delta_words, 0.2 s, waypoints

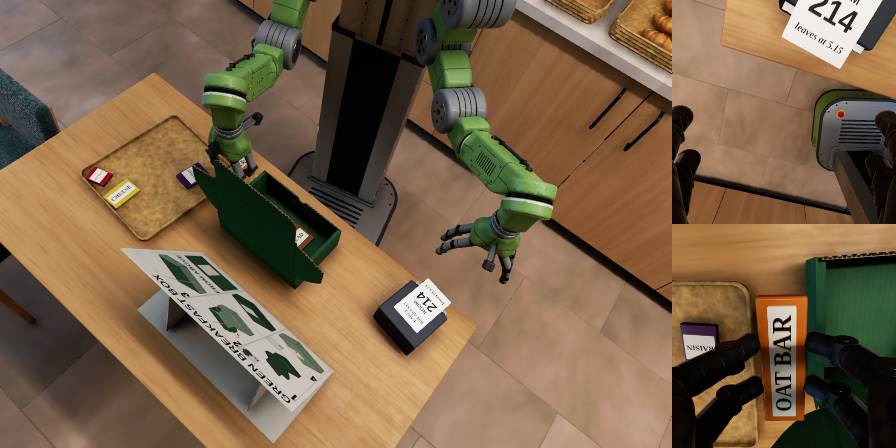R -127 951 641, -1 100 0, 75 1 -67, 29, tips 18 -23 146, 18 22 146, -18 22 146, -18 -23 146. L 419 911 427, 0 100 0, -91 0 41, 126, tips 18 74 147, 18 -74 147, -18 -74 147, -18 74 147. Base. Camera 1084, 11 88 47, 99 -12 0

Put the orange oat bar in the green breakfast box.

R right 36 down 1 near 40 tipaway 0 close 15t500508498i500489497m500489497r500511497 L right 0 tipaway 0 B500500500
